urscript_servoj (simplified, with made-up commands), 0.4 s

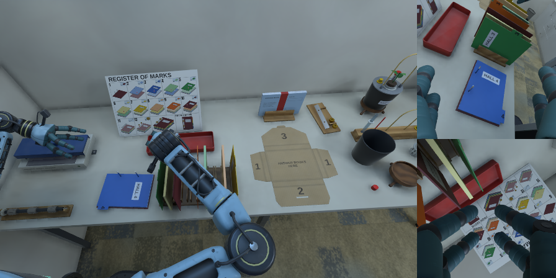R joints 77 70 -74 118 74 -59 -19, 541 -218 263, 55 29 -78, 21 86 47, 18, tips 19 -17 131, 19 17 131, -19 17 131, -19 -17 131. L joints 42 21 -12 75 -94 97 -127, 552 117 240, -1 -87 -49, -87 -24 43, 112, tips 19 66 131, 19 -66 131, -19 -66 131, -19 66 131. Torso joints 740. Base. Camera 106 -427 909, 58 6 -81, 6 -100 -3
right: servoj([1.3526, 1.2201, -1.2986, 2.0523, 1.2917, -1.0315, -0.3340])
right: rq_move(215)
right: set_thumb([0.019, -0.017, 0.131])
right: set_index([0.019, 0.017, 0.131])
right: set_middle([-0.019, 0.017, 0.131])
right: set_ring([-0.019, -0.017, 0.131])
left: servoj([0.7260, 0.3587, -0.2047, 1.3105, -1.6381, 1.6898, -2.2229])
left: rq_move(0)
left: set_thumb([0.019, 0.066, 0.131])
left: set_index([0.019, -0.066, 0.131])
left: set_middle([-0.019, -0.066, 0.131])
left: set_ring([-0.019, 0.066, 0.131])
set_torso([0.740])
set_base([0.000, 0.000, 0.0000])

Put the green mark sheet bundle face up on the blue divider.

right: servoj([1.4300, 1.1862, -1.2885, 1.8103, 1.5503, -1.3672, -0.8040])
right: rq_move(213)
right: set_thumb([0.018, -0.017, 0.131])
right: set_ring([-0.019, -0.017, 0.132])
set_base([0.000, 0.000, -0.0001])
